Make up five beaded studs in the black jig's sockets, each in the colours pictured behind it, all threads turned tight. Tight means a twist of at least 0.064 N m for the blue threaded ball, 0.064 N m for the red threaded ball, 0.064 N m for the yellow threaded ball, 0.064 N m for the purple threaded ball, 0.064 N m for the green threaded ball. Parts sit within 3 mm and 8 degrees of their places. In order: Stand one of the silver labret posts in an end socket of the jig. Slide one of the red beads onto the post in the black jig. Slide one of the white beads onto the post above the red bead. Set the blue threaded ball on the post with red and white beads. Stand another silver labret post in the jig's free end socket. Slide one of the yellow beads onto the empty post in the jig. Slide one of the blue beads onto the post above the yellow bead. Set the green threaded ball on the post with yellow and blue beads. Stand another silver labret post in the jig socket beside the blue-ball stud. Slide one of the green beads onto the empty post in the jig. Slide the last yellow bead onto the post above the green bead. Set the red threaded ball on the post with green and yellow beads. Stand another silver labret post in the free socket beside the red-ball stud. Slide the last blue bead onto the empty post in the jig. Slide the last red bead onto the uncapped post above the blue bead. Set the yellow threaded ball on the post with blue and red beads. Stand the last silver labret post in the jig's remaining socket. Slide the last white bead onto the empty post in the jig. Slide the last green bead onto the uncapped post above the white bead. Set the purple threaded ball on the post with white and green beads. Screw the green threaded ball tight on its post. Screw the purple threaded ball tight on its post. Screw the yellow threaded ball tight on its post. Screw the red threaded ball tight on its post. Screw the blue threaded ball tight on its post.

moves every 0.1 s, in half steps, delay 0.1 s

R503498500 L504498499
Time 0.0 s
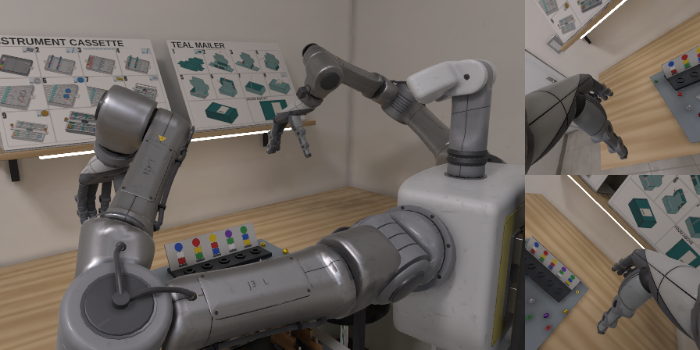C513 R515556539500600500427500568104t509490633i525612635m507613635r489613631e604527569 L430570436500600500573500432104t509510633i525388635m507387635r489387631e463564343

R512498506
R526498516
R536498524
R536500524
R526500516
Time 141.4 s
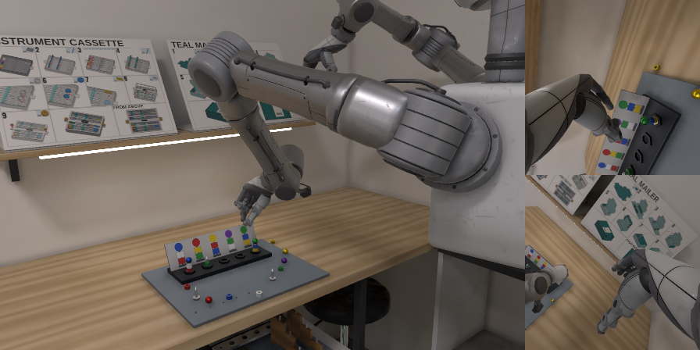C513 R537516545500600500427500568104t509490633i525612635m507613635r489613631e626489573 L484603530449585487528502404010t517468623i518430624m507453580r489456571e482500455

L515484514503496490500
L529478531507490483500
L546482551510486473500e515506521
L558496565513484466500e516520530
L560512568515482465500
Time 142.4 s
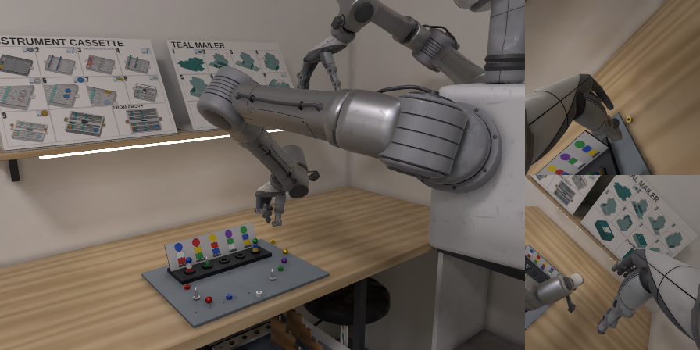C513 R537516546500600500427500568104t509490633i525612635m507613635r489613631e626489573 L503614552494600498551501414010t517468623i518430624m507453580r489456571e484516462

L501520494e489532491
Re497504502
L500498497
hold
hold
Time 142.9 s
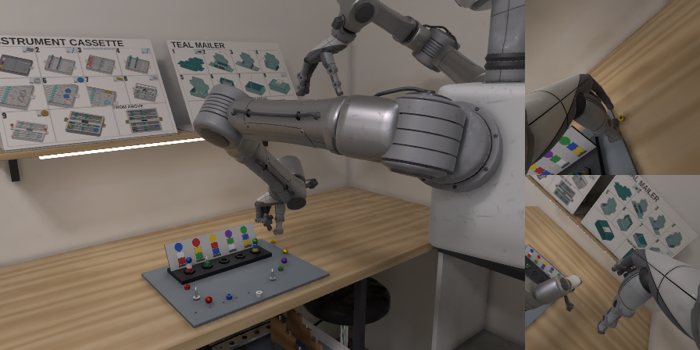C513 R537516545500600500427500568104t509490633i525612635m507613635r489613631e626489573 L504619552499600502553502415010t517468623i518430624m507453580r489456571e481524460

L499510498
L499524498
L500532497
L500532497
L500528497e505522504
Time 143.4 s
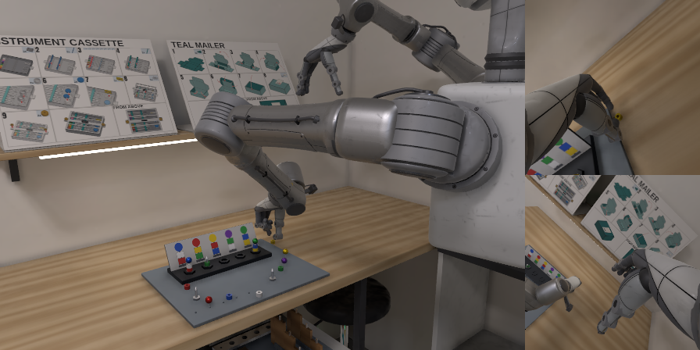C513 R537516546500600500427500568104t509490633i525612635m507613635r489613631e626489573 L503624553499600502553502415010t517468623i518430624m507453580r489456571e482528461

L500520497
L500510497
L500506497
hold
hold
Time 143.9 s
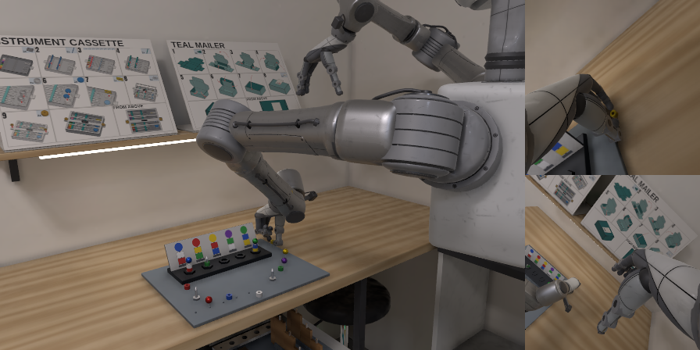C513 R537516545500600500427500568104t509490633i525612635m507613635r489613631e626489573 L503628553499600502553502415010t517468622i518430623m507453580r489456571e482532461

hold
Lt500497500i500503500
Lt501495500i501504500
hold
Lt501495500i501504500
L502502496499500498500t501496500i500504500
Lt501496501i500504501
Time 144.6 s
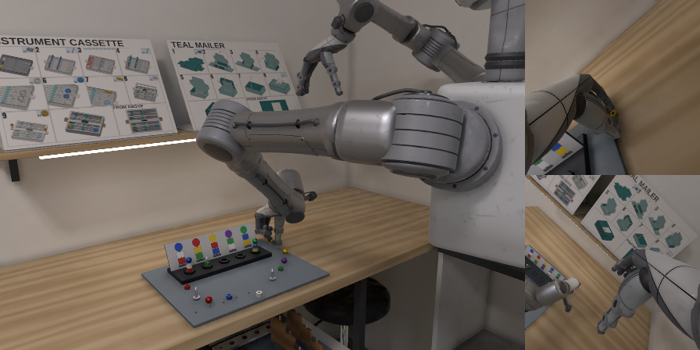C513 R537516545500600500427500568104t509490633i525612635m507613635r489613631e626489573 L503628553499600502553502415003t517463622i519435623m507453580r489456571e482532461

Lt500499500i499500500
Lt500497499i500503499m500500498r500500499
L501488494500502500500t500496498i501503498m500500496r500500497
L499458496500506500500t500495498i501505498
L493428490500512500500t500495498m500500497r500500497e486438483
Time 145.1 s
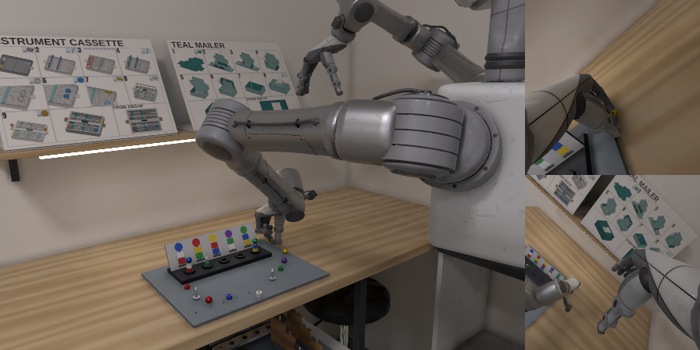C513 R537516546500600500427500568104t509490633i525612635m507613635r489613631e626489573 L503626553499600502552502415001t518461622i519436623m507453577r489456569e482531461

L485410479500518500500t500496499m500500497r500500497e481420469
L472412463500522500500t500496499m500500497r500500497e472420449
L458430447500524500500t500496499m500500497r500500497e465434432
L444448434500522500500t500496499m500500497r500499497
L437476424499522498500
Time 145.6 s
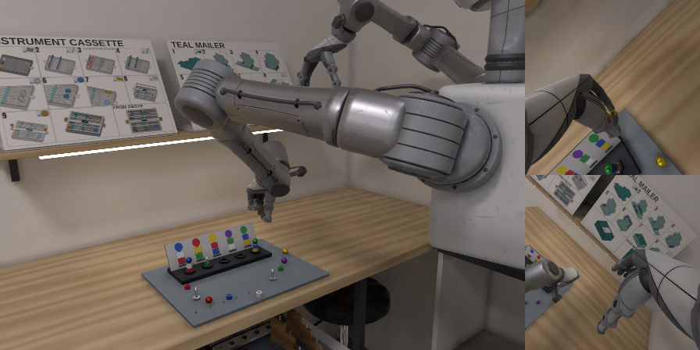C513 R537516545500600500427500568104t509490633i525612635m507613635r489613631e626489573 L496606544499600502536503407000t518461622i519436623m507453573r489456565e475513450

L434492419499522498500t500496499m500499498r500499498
L433498418499522498500e469482414
L433500418500522500500e478480423
L434498419500522500500e484480428
L435500421499524498500e489478432
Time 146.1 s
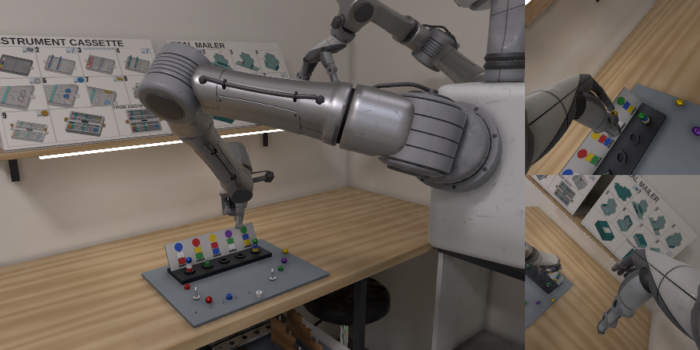C513 R537516545500600500427500568104t509490633i525612635m507613635r489613631e626489573 L478605524499600503516503401001t518461622i519436623m507452570r489455562e466507427

L435502421499522498500
L437514424500522500500
L442530431498522501500
L459540448497516500500
L480540475499510498500
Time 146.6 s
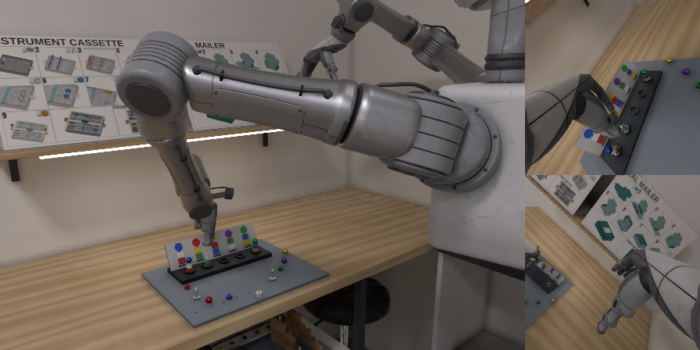C513 R536516545500600500427500568104t509490633i525612635m507613635r489613631e626489573 L462609504500600502496502400001t518461622i519436623m507452570r489455562e463504410

L497530492500504500500
hold
hold
hold
L502498499
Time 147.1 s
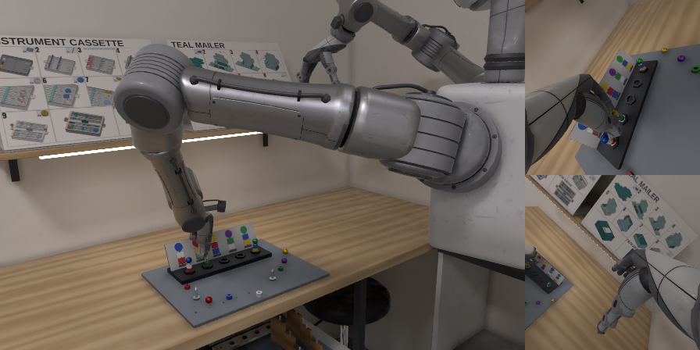C513 R536516545500600500427500568104t509490633i525612635m507613635r489613631e626489573 L460614503500600502493502400001t518461622i519436623m507452570r489455562e462509409

Lt500496499m500500499r500499500
Lt500496499
L504498502t500496499
Lt500496499
Lt499496499
Lt499496499
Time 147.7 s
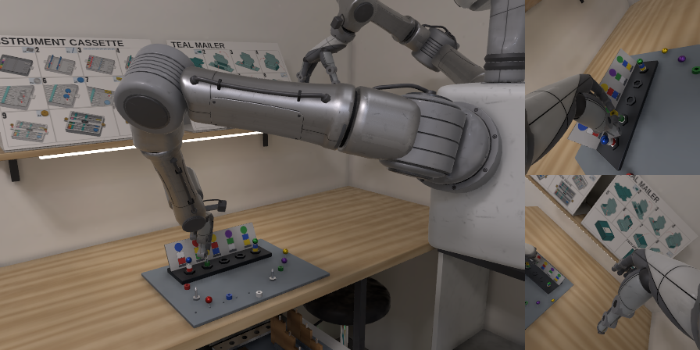C513 R536516545500600500427500568104t509490633i525612635m507613635r489613631e626489573 L460614503500600502493502400001t518461622i519436623m507452569r489454562e462509409

Lt499496499
L502500499t499496498
L502502499t499496498
L502502499t499496498
L502506499t499496499
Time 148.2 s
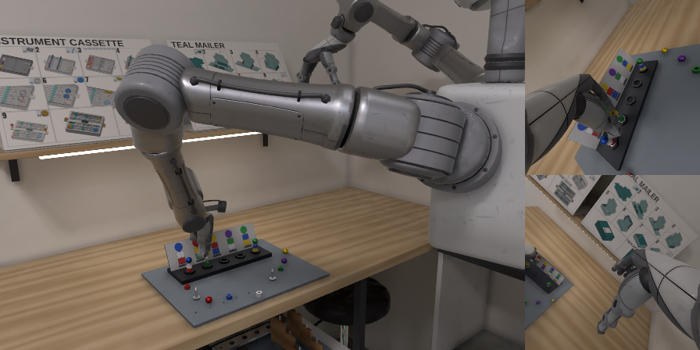C513 R536516545500600500427500568104t509490633i525612635m507613635r489613631e626489573 L460615503500600502493502400001t518461622i519436623m507452569r489454562e462509409

L502508499t499496499
L502512499t499496499
L503514500t499496499
L503514500t499496499
L503512498t499496499
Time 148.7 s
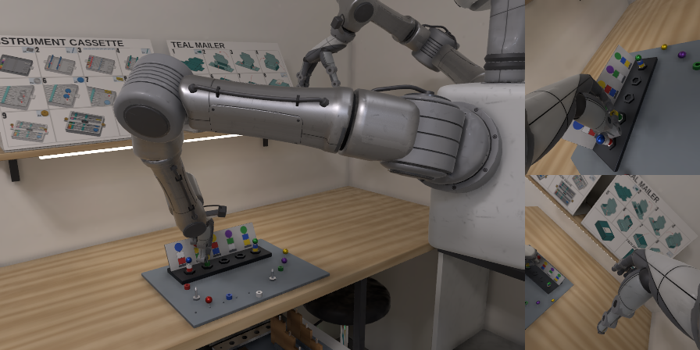C513 R536516545500600500427500568104t509490633i525612635m507613635r489613631e626489573 L460618503500600502493502400001t518461622i519436623m507452569r489454562e462512409

Lt499496499
L502502499t499496499
Lt499496499
Lt499495498
Lt499495498
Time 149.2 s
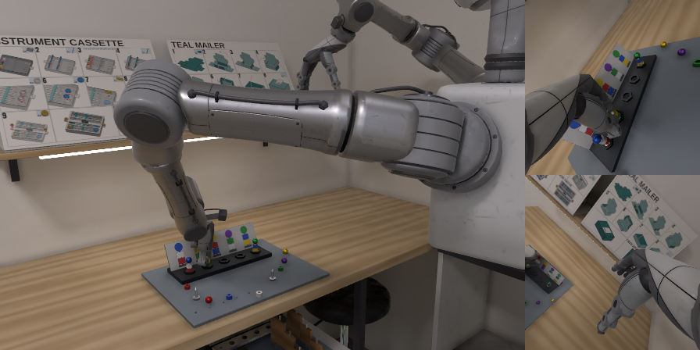C513 R536516545500600500427500568104t509490633i525612635m507613635r489613631e626489573 L461619503500600502493502400001t518461622i519436623m507452569r489454562e461514409

Lt499495498
Lt499496499
Lt499496499
Lt499496499
L503496498t499495499
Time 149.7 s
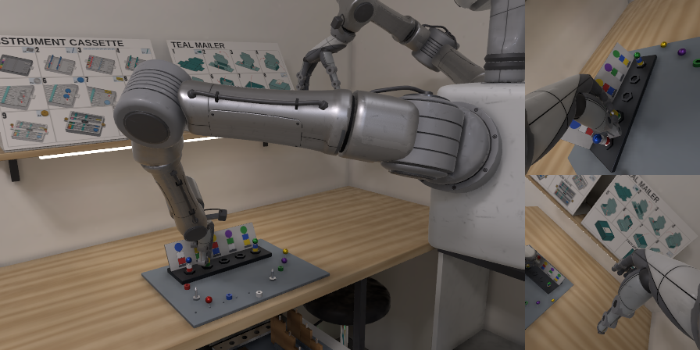C513 R536516545500600500427500568104t509490633i525612635m507613635r489613631e626489573 L460619503500600502493502400001t518461622i519436623m507452569r489454562e461514409

Lt499495499
Lt499495498
Lt499496498
Lt499496498
Lt499498499i500502499
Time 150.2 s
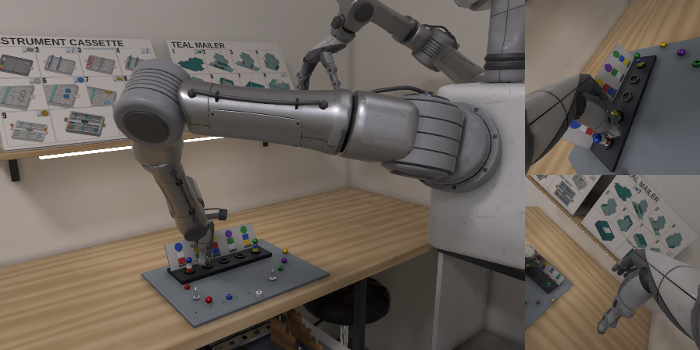C513 R536516545500600500427500568104t509490633i525612635m507613635r489613631e626489573 L461619503500600502493502400001t518461622i519436623m507452569r489454562e461514409

Lt500500501i500500501
Li500499500
Lt500501500
Li500499499
Lt500502499
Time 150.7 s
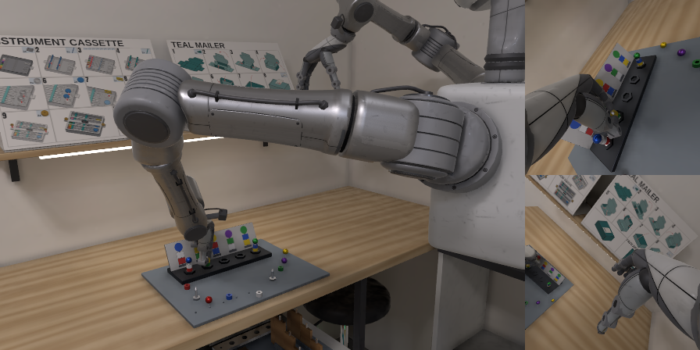C513 R536516545500600500427500568104t509490633i525612635m507613635r489613631e626489573 L461619503500600502493502400003t517462623i519434623m507452569r489454562e461514409

Lt499506500i499495500m500500501
Lt499507500i499494500m500501505r500502504
Lt499505500i499496500m500501507r500501506
Lm500501508r500501506
Lr500501505
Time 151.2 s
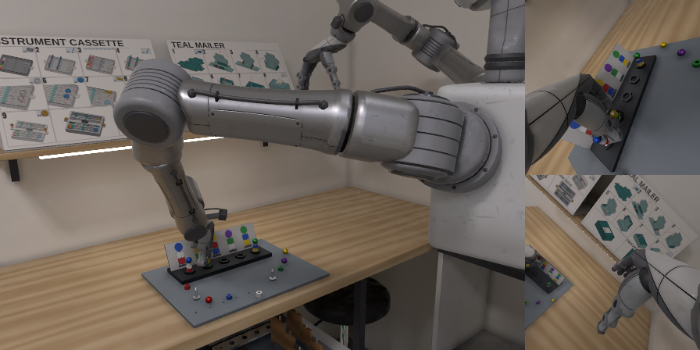C513 R536516545500600500427500568104t509490633i525612635m507613635r489613631e626489573 L461619503500600502493502400012t516469622i518429623m507453575r489455567e461514409

Li500500501m499500504
L501484494r500501502
L504462488500502500500r500500501
L509456464500504500500i500501500r500500501
L513472428500508500500
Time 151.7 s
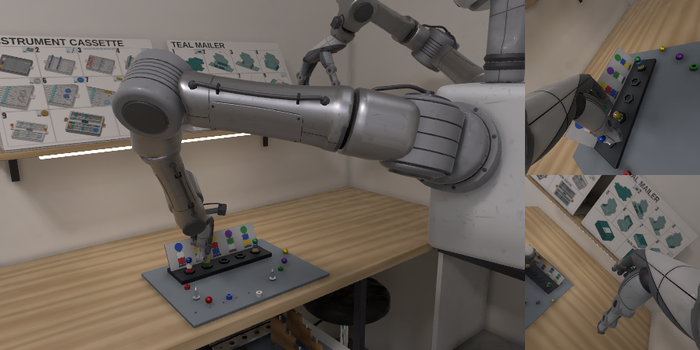C513 R536516545500600500427500568104t509490633i525612635m507613635r489613631e626489573 L461614501500600502492502400012t516469622i518428624m506454580r489456571e462510408

L516490401500510500500
L519496394500512500500
L520502393499512498500
L519508394499512498500
L517514410499512498500
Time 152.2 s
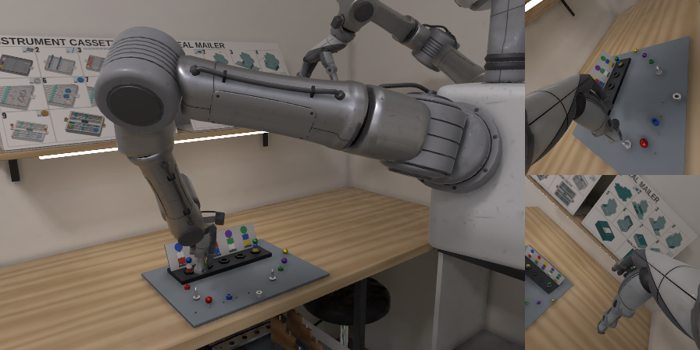C513 R536516545500600500427500568104t509490633i525612635m507613635r489613631e626489573 L465612476500600503483502402012t516469622i518429624m506454580r489457571e464505387

L514522439
L507522468497504500500
L504512488
L503502498500502500500
hold
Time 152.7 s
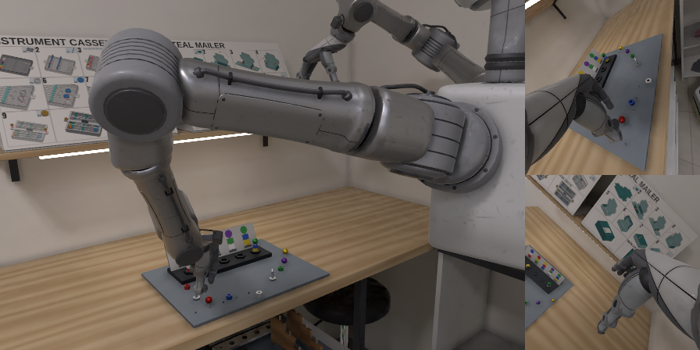C513 R536516545500600500427500568104t509490633i525612635m507613635r489613631e626489573 L467617464500600502478502403012t516469622i518429624m506454580r489457571e465506377

hold
L502510499
L500522500
L501528502
L503530500
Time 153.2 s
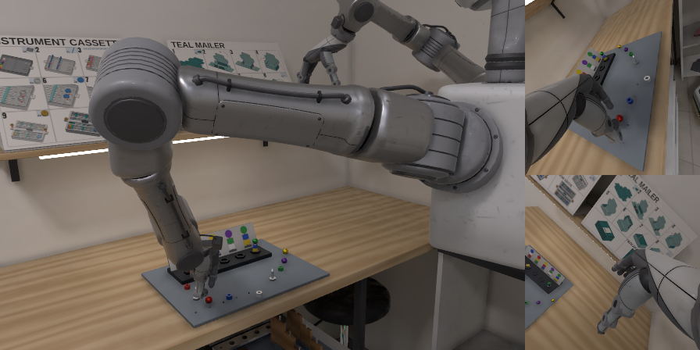C513 R536516545500600500427500568104t509490633i525612635m507613635r489613631e626489573 L467620464501600502477502403012t516469622i518429624m506454580r489457571e465509377

L502526499
L502518499
L504510499
L504506499
hold
